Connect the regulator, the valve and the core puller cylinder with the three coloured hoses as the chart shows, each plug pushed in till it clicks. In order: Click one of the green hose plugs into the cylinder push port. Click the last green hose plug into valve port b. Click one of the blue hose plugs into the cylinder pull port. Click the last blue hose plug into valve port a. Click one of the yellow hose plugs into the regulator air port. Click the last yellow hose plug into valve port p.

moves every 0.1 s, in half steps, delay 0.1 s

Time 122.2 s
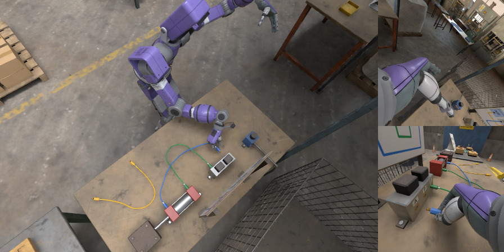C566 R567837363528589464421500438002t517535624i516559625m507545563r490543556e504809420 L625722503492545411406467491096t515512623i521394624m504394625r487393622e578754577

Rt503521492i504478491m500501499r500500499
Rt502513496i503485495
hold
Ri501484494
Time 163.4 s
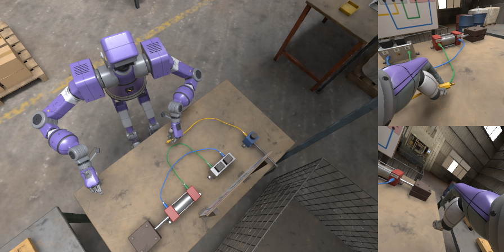C566 R405804294518591463540459418029t515517624i515577625m506544574r490541566e326780376 L492832373462588473443501582003t516466624i516440625m506456566r490460559e528803475

L500484500
hold
L500500500m500499498r500499499
hold
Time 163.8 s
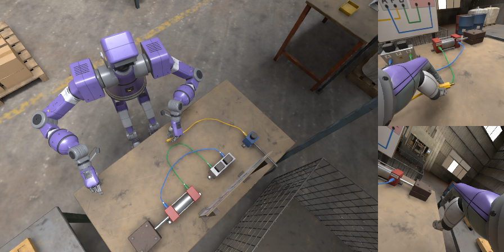C566 R405804294518591463540459418029t515517624i515577625m506544574r490541566e326780376 L492829373461588473444501583003t516466624i516440625m507455563r490458557e528803474

hold
Lt501487496r500499499
L502500501
L510496498500490500500
L521490495498478499500
L534486491496464498500e484518492
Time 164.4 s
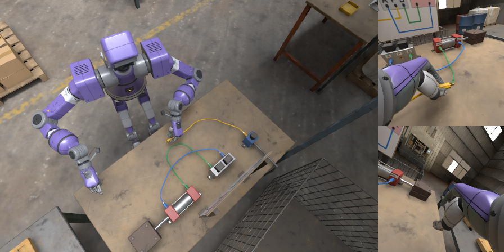C566 R405804294518591463540459418029t515517624i515577625m506544574r490541566e326780376 L494828373463588471440501580004t516466624i516440625m507455563r490457556e527804474

L548484489495454497500e480522487
L564484486495446497500t502484495i503515495e476526481
L574488484496442500500t502481493i503518493
L580492481496442500500t503478491i504521491
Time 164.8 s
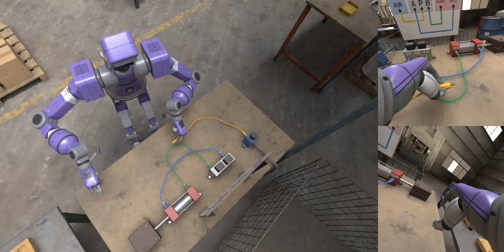C566 R405804294518591463540459418029t515517624i515577625m506544574r490541566e326780377 L505825370476587458417504556003t516466624i516440625m507455563r490457556e523809471

L585496479497442501500t503475490i505525489
L589498476497440501500t503472487i505528486
L589502476499442502500t504470486i505531484e484516440
L590508475499442502500i506530484e487510434
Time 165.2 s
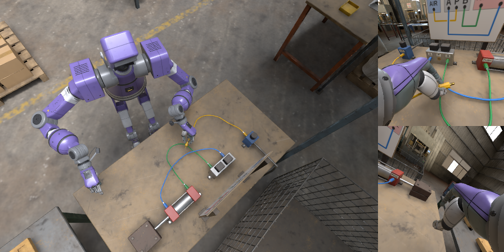C566 R405804294517591463540459418029t515517624i515577625m506544574r490541566e326780377 L523824365494586449402503518002t516465623i516440625m507455562r490457556e518813461

L591512473501440503500e485506429
L584516474501442503500e481502423
L580520472503442504500e482498418
L574528471504442505500e480492413
